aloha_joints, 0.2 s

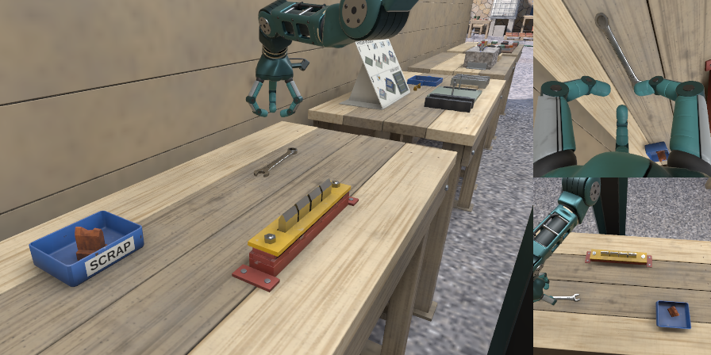R joints 47 34 59 -24 -60 -141, 427 -422 131, 0 0 -100, -18 98 0, 37, tips 0 -27 136, 24 14 137, -23 13 137. Torso joints 810. Base. Camera 301 563 389, 13 -91 -40, -99 -15 1
[0.812, 0.599, 1.028, -0.416, -1.049, -2.460, 0.25, 0.000, -0.027, 0.136, 0.024, 0.014, 0.137, -0.023, 0.013, 0.137, 0.810, 0.000, 0.000, 0.000]

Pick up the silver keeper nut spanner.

[0.811, 0.599, 1.039, -0.414, -1.059, -2.464, 0.25, 0.000, -0.027, 0.137, 0.024, 0.014, 0.137, -0.023, 0.013, 0.137, 0.784, 0.000, 0.000, 0.000]
